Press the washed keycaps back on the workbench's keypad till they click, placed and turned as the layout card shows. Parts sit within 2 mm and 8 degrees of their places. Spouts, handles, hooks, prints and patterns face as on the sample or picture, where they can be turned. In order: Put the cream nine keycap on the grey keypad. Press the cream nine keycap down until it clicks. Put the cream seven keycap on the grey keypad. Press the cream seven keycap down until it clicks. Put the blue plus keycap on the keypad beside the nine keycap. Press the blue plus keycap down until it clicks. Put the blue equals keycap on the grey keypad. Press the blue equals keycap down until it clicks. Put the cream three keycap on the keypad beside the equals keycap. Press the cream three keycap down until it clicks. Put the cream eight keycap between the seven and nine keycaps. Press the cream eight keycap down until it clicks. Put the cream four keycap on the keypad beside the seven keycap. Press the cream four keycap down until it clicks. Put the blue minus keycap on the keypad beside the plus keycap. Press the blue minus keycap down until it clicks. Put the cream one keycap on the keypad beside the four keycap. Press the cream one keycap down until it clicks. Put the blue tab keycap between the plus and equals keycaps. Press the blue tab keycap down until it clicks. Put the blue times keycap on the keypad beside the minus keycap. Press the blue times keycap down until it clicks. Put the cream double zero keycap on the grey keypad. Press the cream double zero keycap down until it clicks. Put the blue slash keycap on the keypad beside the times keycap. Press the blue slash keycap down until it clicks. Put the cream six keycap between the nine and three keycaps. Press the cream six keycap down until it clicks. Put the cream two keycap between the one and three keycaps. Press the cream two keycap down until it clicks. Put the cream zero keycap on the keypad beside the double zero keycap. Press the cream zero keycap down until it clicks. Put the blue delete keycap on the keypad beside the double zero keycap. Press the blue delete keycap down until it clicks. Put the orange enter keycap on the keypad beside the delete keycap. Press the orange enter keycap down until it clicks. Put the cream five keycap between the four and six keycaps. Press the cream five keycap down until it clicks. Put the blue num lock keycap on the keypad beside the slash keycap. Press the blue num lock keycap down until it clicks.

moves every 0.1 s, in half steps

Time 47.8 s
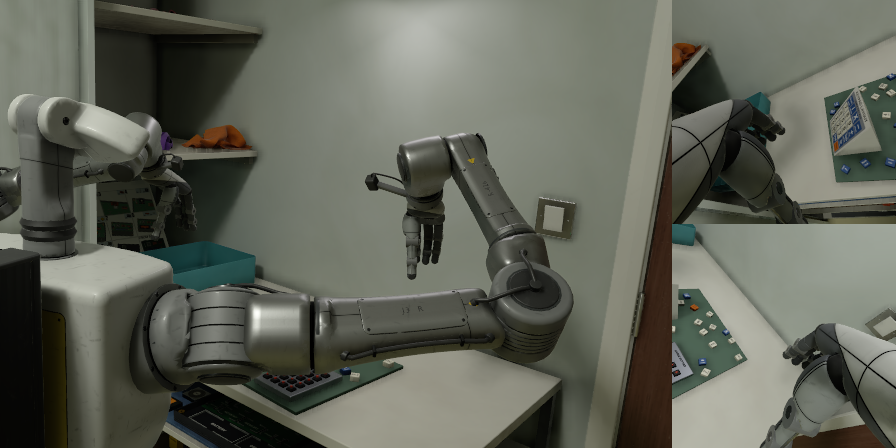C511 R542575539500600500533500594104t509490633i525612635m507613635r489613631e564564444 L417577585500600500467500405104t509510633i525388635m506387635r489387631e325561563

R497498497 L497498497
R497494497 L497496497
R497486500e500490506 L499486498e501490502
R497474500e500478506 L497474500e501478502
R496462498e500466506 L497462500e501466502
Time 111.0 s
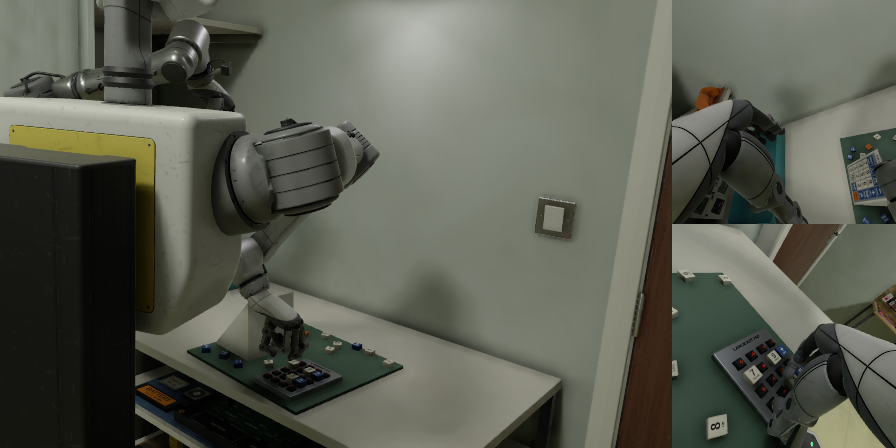C511 R480638565500600499590500457014t516529622i518572623m507547579r489544571e505527549 L436530605500600500467500405104t509510633i525388635m506387635r489387631e345514583

R466512558503422500500e457508505
R468520552503428500500e473520502
R476528539503438500500e484524500
R485532526503448500500e487524500
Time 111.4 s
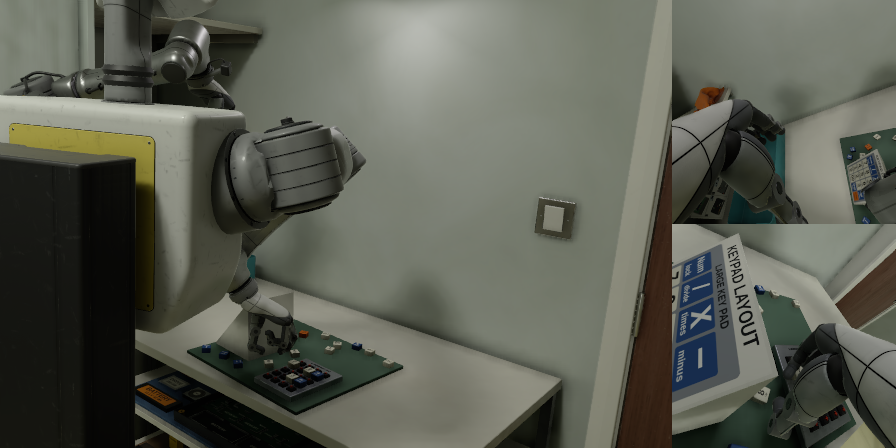C511 R473643578500600499599500514014t516529622i518572623m507547580r489544571e499530550 L436530605500600500467500406104t509510633i525388635m506387635r489387631e345514583

R493528514503464500500e492520499
R498524504501478502500e506524498
R500512500501490502500
hold
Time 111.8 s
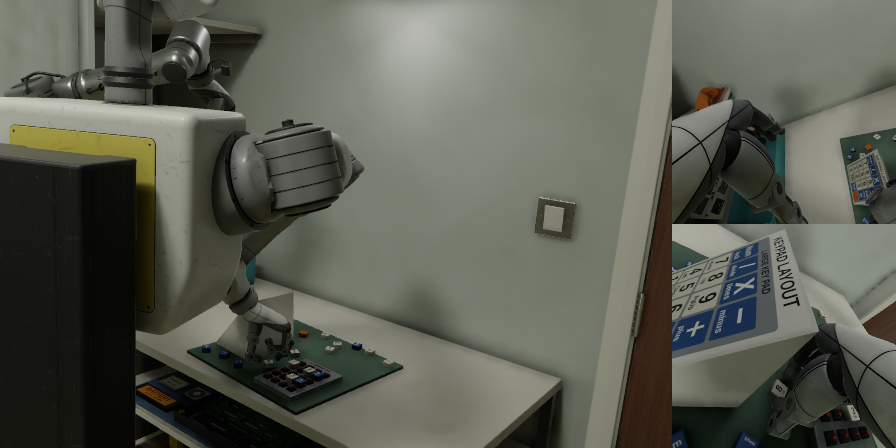C511 R471648580500600499595500532014t516529622i518572623m507547580r489544571e499533550 L436530605500600500467500406104t509510633i525388635m506387635r489387631e345514583

hold
hold
R502502496500502500500t500502500i500499500
R503506497
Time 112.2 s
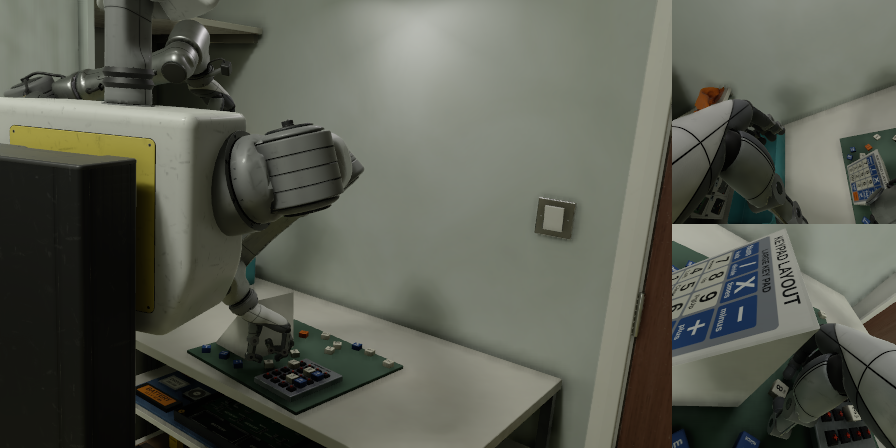C511 R471648581500600500595500532014t516530622i518572623m507547580r489544571e499533550 L436530605500600500467500406104t509510633i525388635m506387635r489387631e345514583

R503506497500502500500t501505499i501496499m500500498r500500498
Rt500503500i500497500m499500500r500499500
Rt501505500i501496500m500500501
Rt501504501i500496501m500500501r500500501
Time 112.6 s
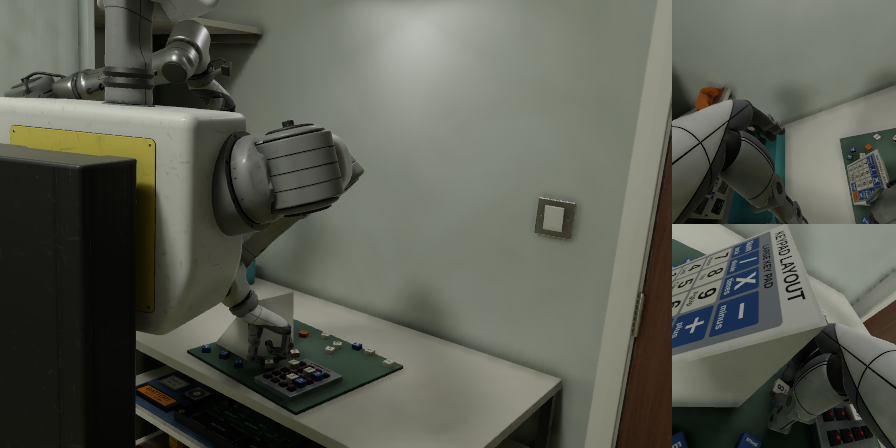C511 R472649581500600500595500531008t517534622i518569623m506547580r489543571e499534550 L436530605500600500467500406104t509510633i525388635m506387635r489387631e345514583

Rt501505500i501495500
Rt500501500i500499500
Rt500503498i500497498m500500499r500500499
Rt500505498i500496498m500500496r500500497
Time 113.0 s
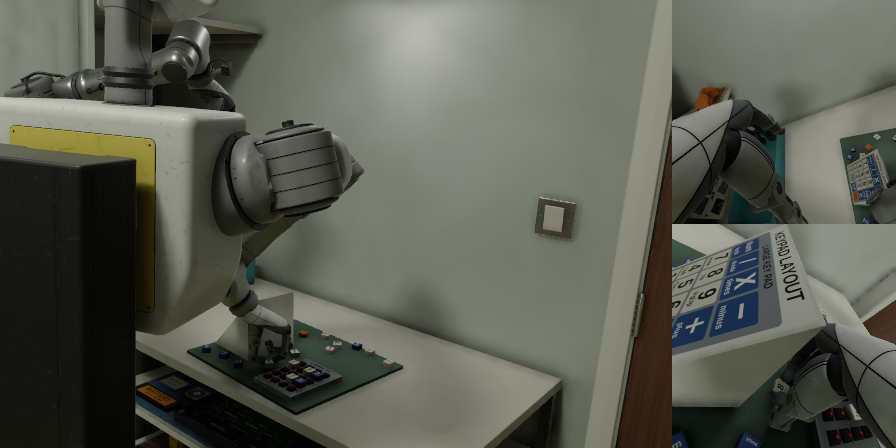C511 R472649580500600500595500531005t517536623i518567624m507547580r489543571e499534550 L436530605500600500467500406104t509510633i525388635m506387635r489387631e345514583

hold
R502496499t501506498i501495498m500500496r500500497
R503488497500506500500m500500497r500500497
R505478496500516500500m500500497r500500497
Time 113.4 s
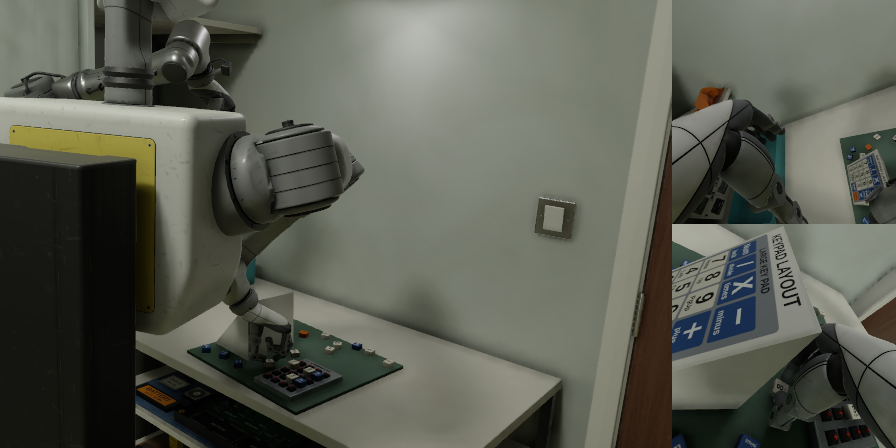C511 R472647580500600500596500528004t517537622i519566623m507547574r489543567e499534550 L436530605500600500467500406104t509510633i525388635m506387635r489387631e345514583

R511466491500532500500t500505498m500500497r500500497
R518460487500550500500
R534458478500568500500t500505499m500501497r500501497
R548462469500580500500
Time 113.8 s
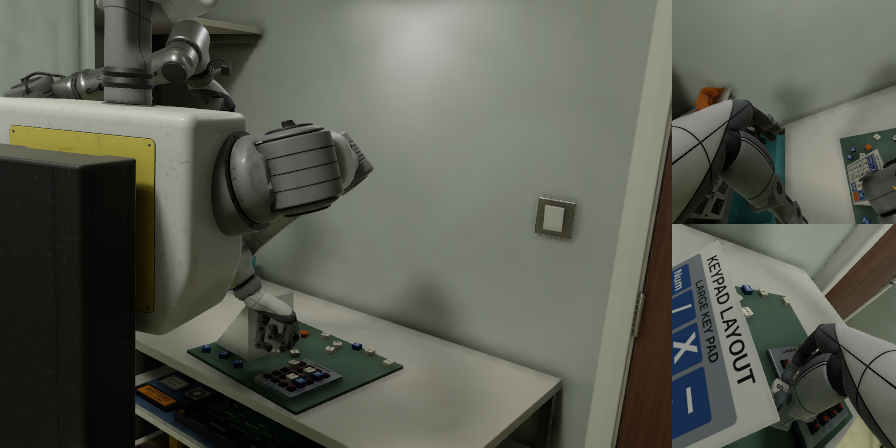C511 R475641578500600500600500497004t517537622i519566623m507547572r489544564e503532549 L436530605500600500467500406104t509510633i525388635m506387635r489387631e345514583

R558470463500586500500
R561482460500586500500t500505498r500502499
R554496464500576500500
R543508471498562501500
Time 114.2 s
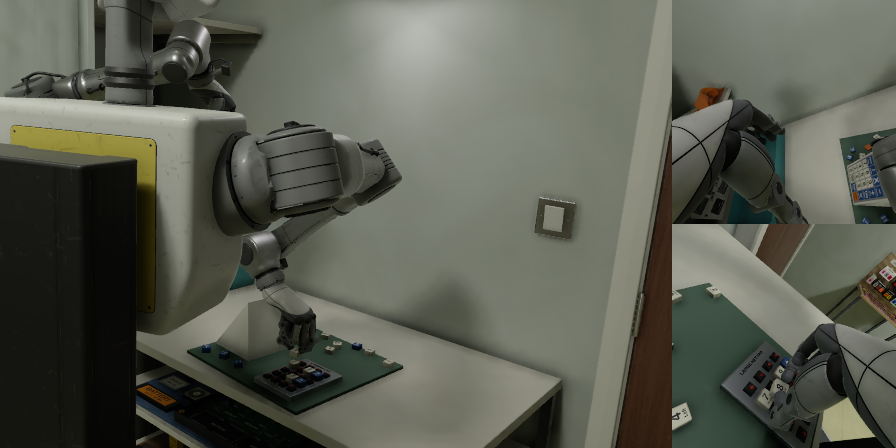C511 R487637571500600501579501439004t517537622i519566623m507548570r489546562e517534546 L436530605500600500467500406104t509510633i525388635m506387635r489387631e345514583

R528516481497542500500
R518518487499526498500
R506512492500514500500
hold
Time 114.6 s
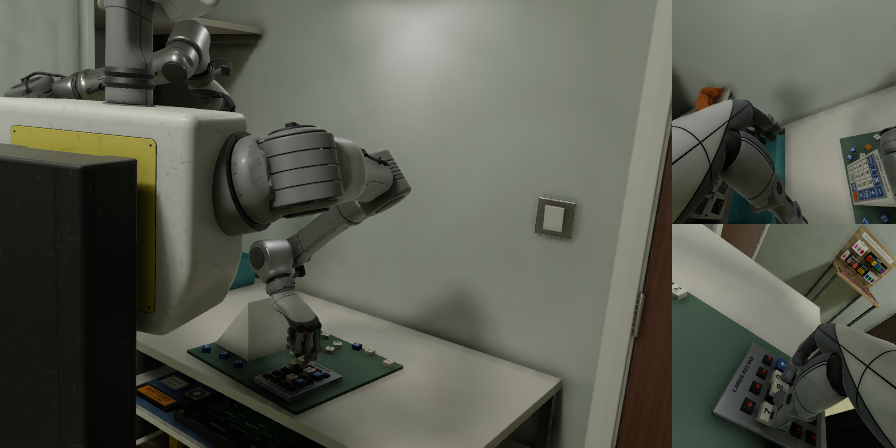C511 R490640568500600500567500426004t517537622i519566623m507548570r489546562e521538544 L436530605500600500467500406104t509510633i525388635m506387635r489387631e345514583

hold
hold
R499504498
R499510498
R499514498
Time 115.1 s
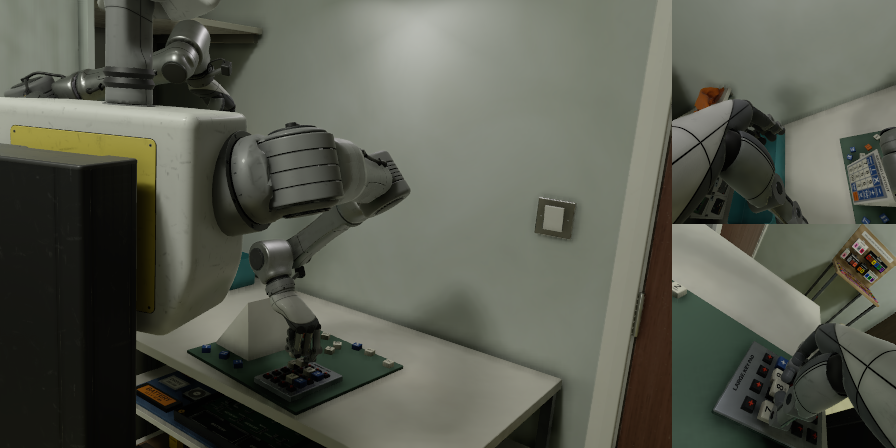C511 R490641569500600500567500426004t517537622i519566623m507548570r489546562e521539544 L436530605500600500467500406104t509510633i525388635m506387635r489387631e345514583

R500512497
R500508497
R500504497t500504499i500497499
Rt500501500i500499500
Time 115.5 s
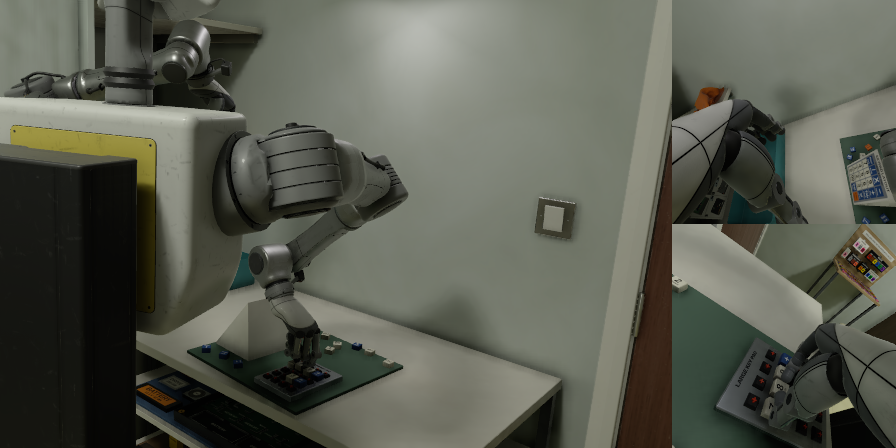C511 R490643569500600500567500426004t517537622i518566623m507548570r489546562e520541544 L436530605500600500467500406104t509510633i525388635m506387635r489387631e345514583

Rt500499500i500501500
hold
Rt500498500i500501500
Rt499496500i499503500m500499504r500498504
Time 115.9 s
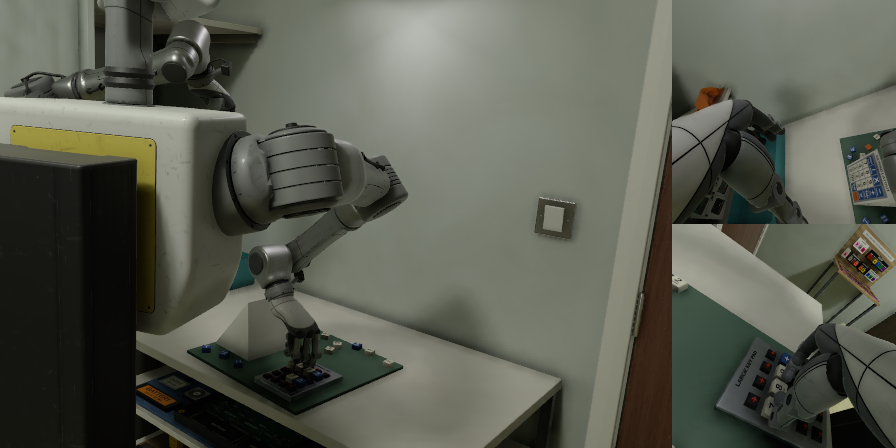C511 R490643569500600500567500426006t517536622i518567623m507548570r489546562e520541544 L436530605500600500467500406104t509510633i525388635m506387635r489387631e345514583

Ri500502500m500500506r500498506
Ri500501500m500500507r500498507
Rm500500506r500499505
Rm500500502
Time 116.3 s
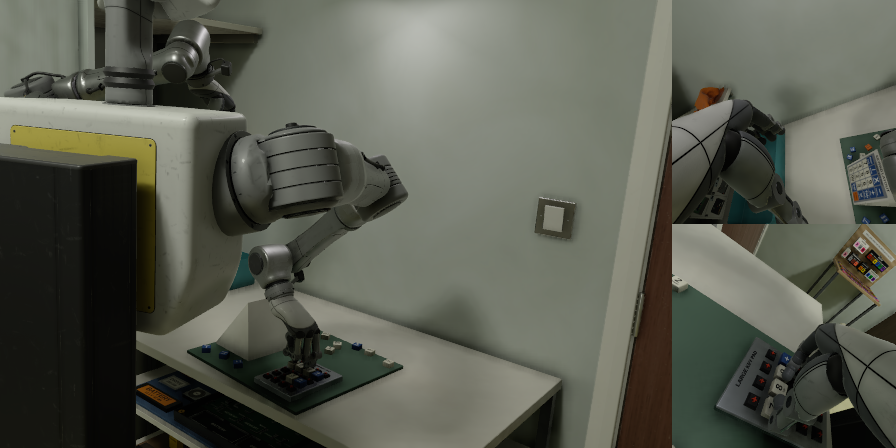C511 R490643569500600500567500426010t517532622i518569624m507547578r489544569e520541544 L436530605500600500467500406104t509510633i525388635m506387635r489387631e345514583

Rm500500502r500500502
R503494497
R502490496t500502500i500499500m500500502
R500490494t501505500i500495500
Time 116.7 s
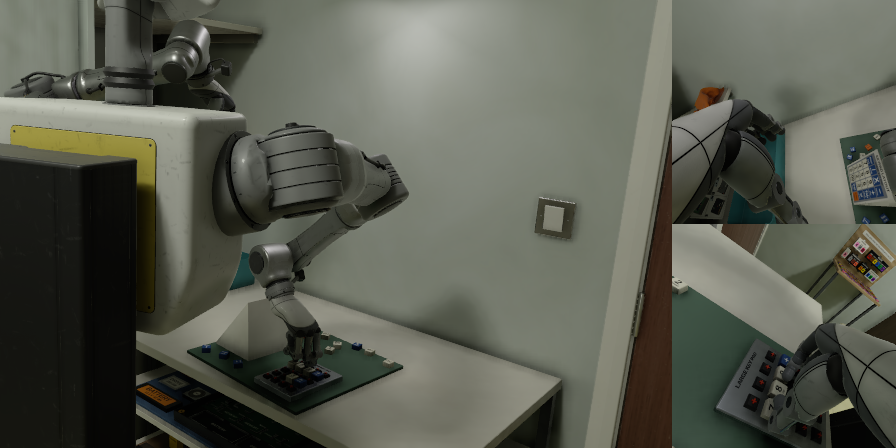C511 R490643569500600500567500426010t517532622i518569624m507547579r489544571e520540544 L436530605500600500467500406104t509510633i525388635m506387635r489387631e345514583

R499494493t501505500
Rt501505500i501495500
R500500497t501505500i501495500
R500502497t501505500i501495500
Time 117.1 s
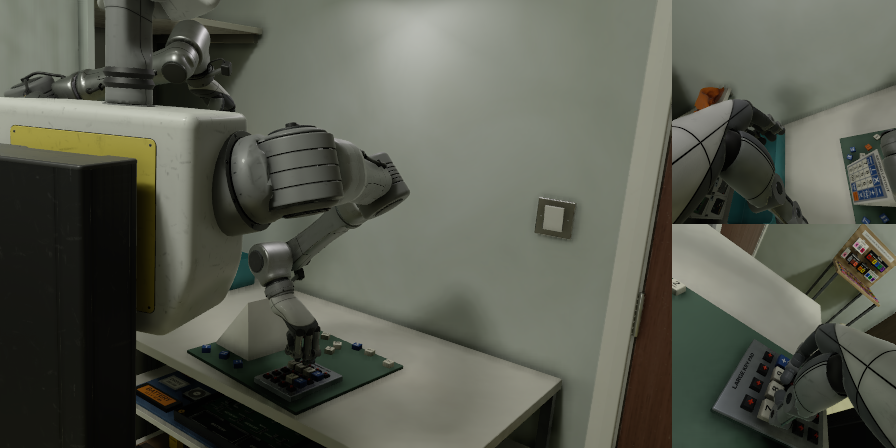C511 R490642568500600500567500426002t518538623i519564624m507547580r489544571e521540544 L436530605500600500467500406104t509510633i525388635m506387635r489387631e345514583

R500504497t501505500i500495500
R500510497t501505500i500495500
R500514497t501504500i500495500
R502518496t500503499i500498499
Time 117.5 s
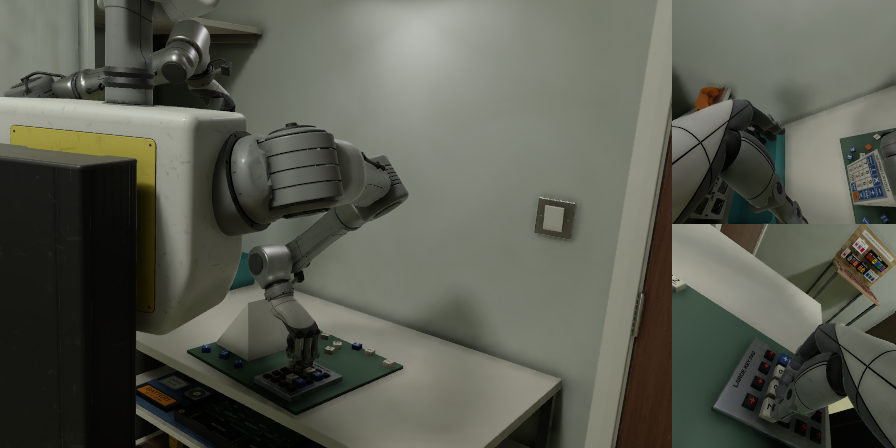C511 R490643568500600500567500426000t519544622i520557623m507547580r489544571e520541544 L436530605500600500467500406104t509510633i525388635m506387635r489387631e345514583

R502524499t501505498i501496498m500500497r500500497
R502528499
R503528497t500504500m500500496r500500497
R503526497i500497501m500500497r500500497
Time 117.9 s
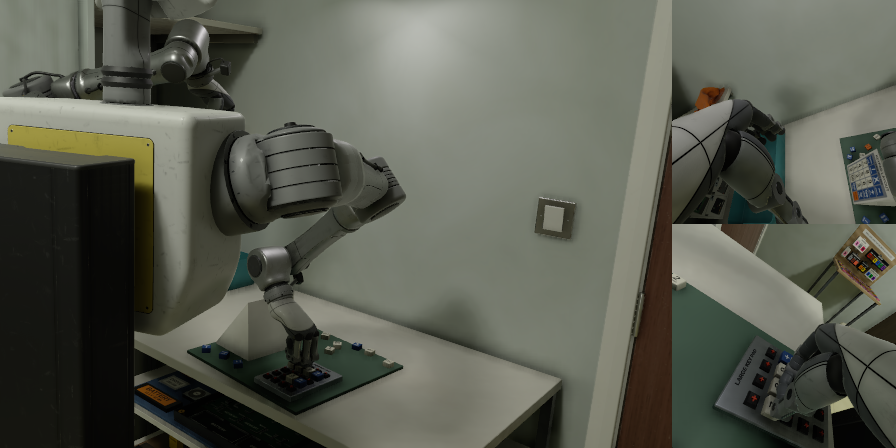C511 R490644568501600500567500426000t519545620i520556620m507547577r489544568e519542544 L436530604500600500467500406104t509510633i525388635m506387635r489387631e345514583

Rm500500497r500500497
Rm500500497r500500497
Rm500500497r500501497
R503522497t500504500
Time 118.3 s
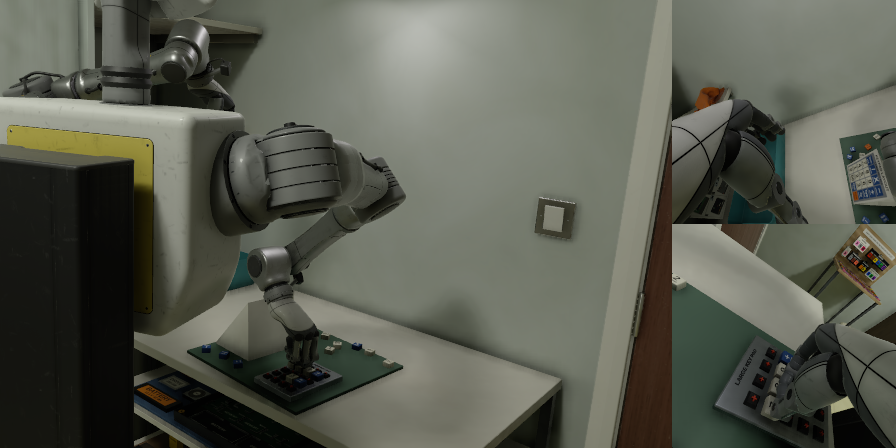C511 R490644568501600501567500426000t519545620i520556620m507547574r489544565e519542544 L436530604500600500467500406104t509510633i525388635m506387635r489387631e345514583

R503506497t499499501i499502502m499500500r500500501
R503488497498498501500t498491502i498509503m500499504r500499505
R501478502500492500500t498485502i498515503m500498505r500499506
R500474506502484499500i498514502m500498504r500500506
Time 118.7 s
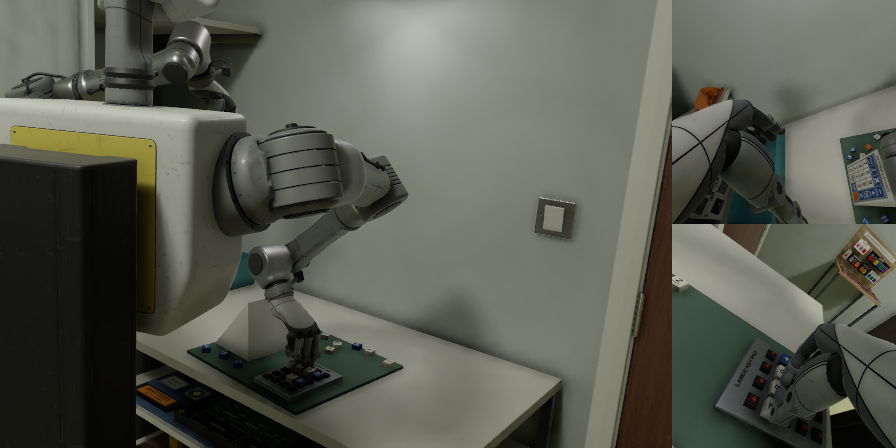C511 R490643569500600500568500427002t518537622i519564623m507546576r490543568e520540544 L436531605500600500467499405104t509510633i525388635m506387635r489387631e345514583

R495478515503468497500m500500502
R492484528505452496500m500502503r500500502
R491490545509432495500
R490496556512420495500
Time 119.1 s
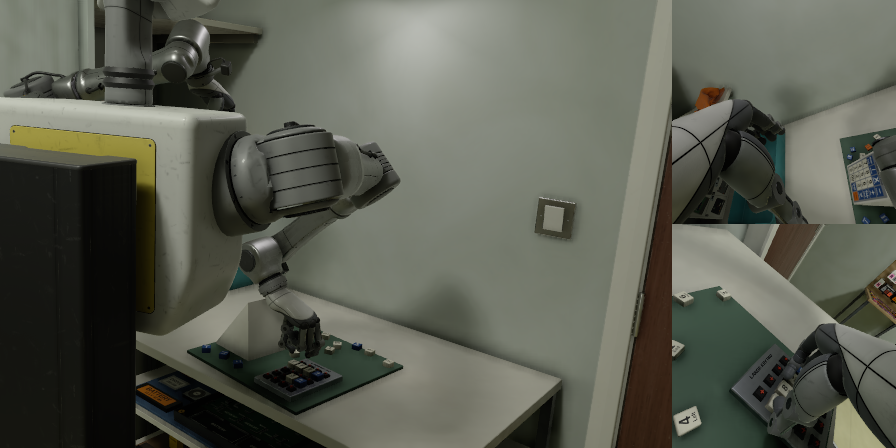C511 R489639573502600503584500446013t516530622i518572624m507547579r490544571e515534546 L436530605500600500467500405104t509510633i525388635m506387635r489387631e345514583

R490504562513410497500i500499500
R490508562514408498500
R492514558516408500500
R493518553514412501500e498478501
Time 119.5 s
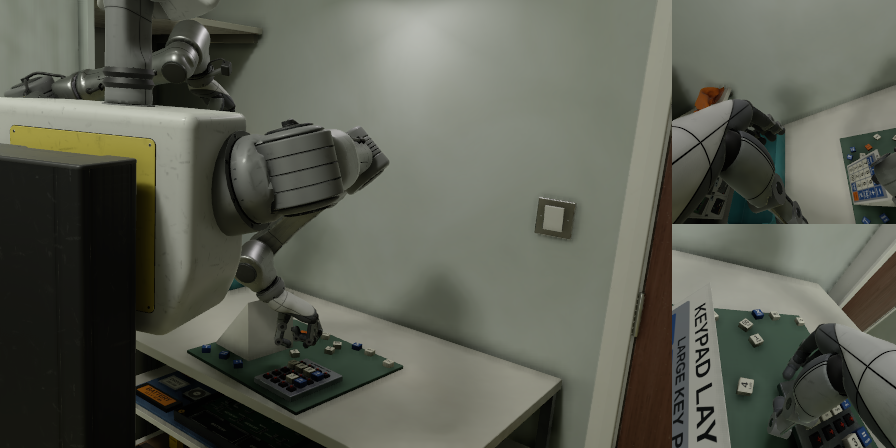C511 R487641587499599512600500506013t516530622i518572624m507547580r490544572e510528548 L436530605500600500467500405104t509510633i525388635m506387635r489387631e345514583

R494520545511424504500e500488500
R496522535510438505500
R498520523507456505500
R501522510505472503500
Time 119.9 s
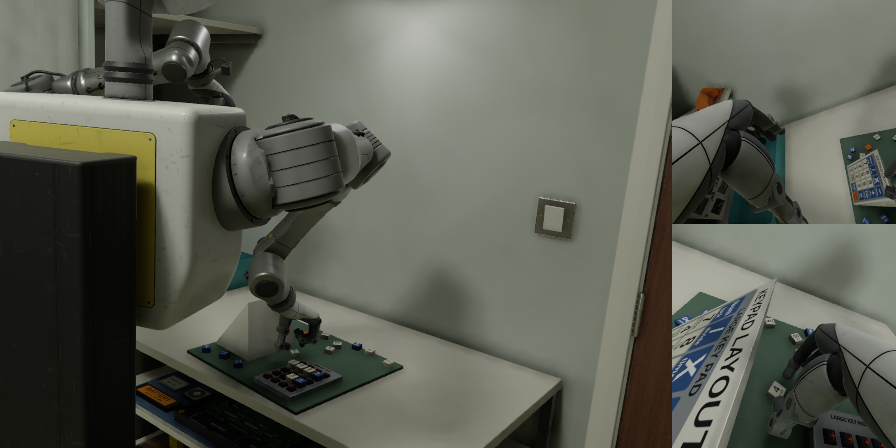C511 R485646596489598516583500556013t516530622i518572624m507547580r490544572e511526548 L436530605500600500467500406104t509510633i525388635m506387635r489387631e345513583

R503510503504486502500
hold
hold
hold
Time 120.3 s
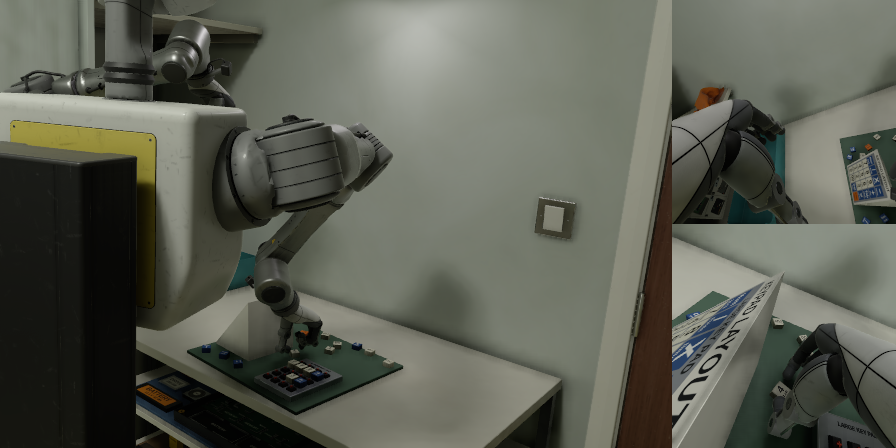C511 R485647597488598516579500561013t516530622i518572624m507547580r490544572e512527548 L436530605500600500467500406104t509510633i525388635m506387635r489387631e345513583

R502504499t500502500i500498500
R502510499500498500500i500497499r500500499
Rt500505499i501495498m500500497r500500497
Rt500502500i500497500m500500501r499500500
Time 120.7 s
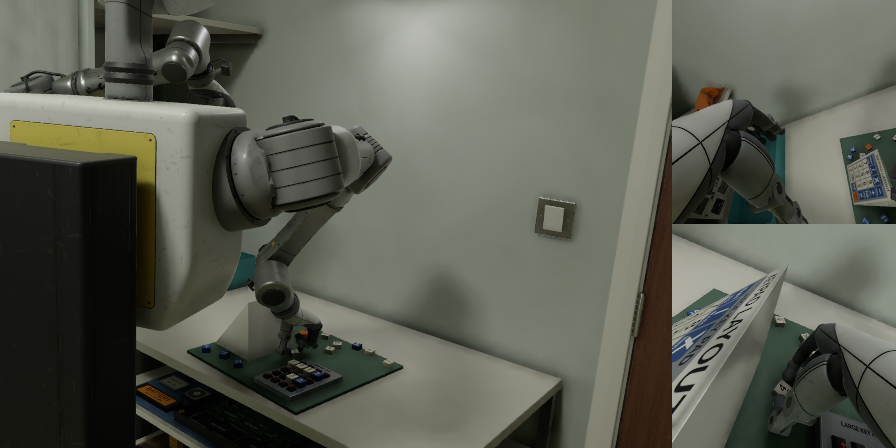C511 R485649597487598516578500562008t517533622i518568623m507547578r489544570e511528548 L436530605500600500467500405104t509510633i525388635m506387635r489387631e345513583

Rt501504500i501496501m500500501r500500501
Rt500504500i500497501
Rt500501500i500501500
Rt500502499i500498498m500500499r500500499
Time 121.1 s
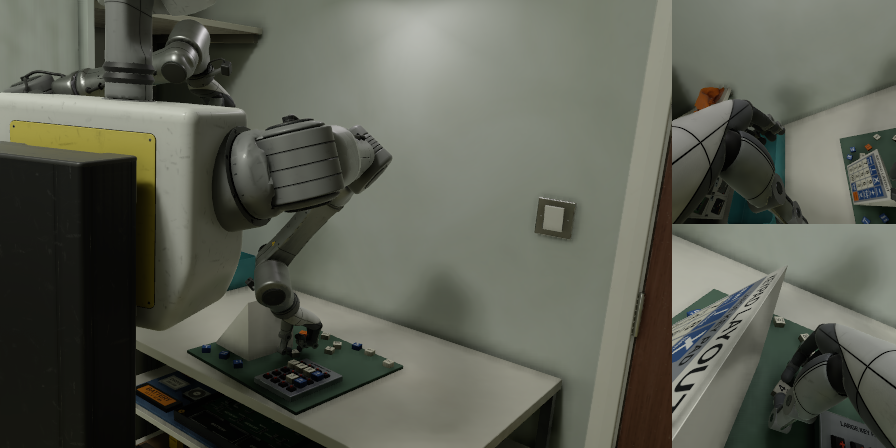C511 R485649597488598516578500562007t517534622i518568624m507547580r489544571e511528548 L436530605500600500467500406104t509510633i525388635m506387635r489387631e345513583

Rt500504499i501495498m500500496r500500497
Rt500504499
Rt500504499m500500497r500500497
Rt500505499m500500497r500500497
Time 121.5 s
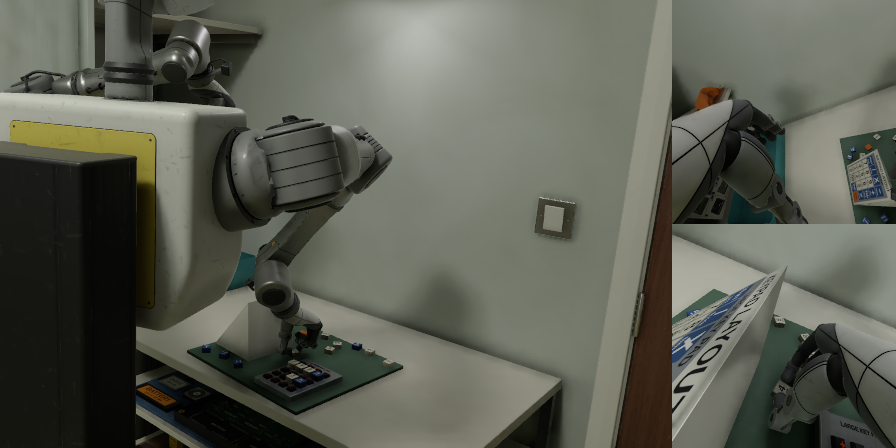C511 R485649597488598516578500562006t517534622i519566623m507547576r489544568e511528548 L436530605500600500467500406104t509510633i525388635m506387635r489387631e345513583

Rm500500497r500500497
Ri500496499m500500497r500500497
R500490494500506500500t500505498m500500497r500501497
R501482489500516500500
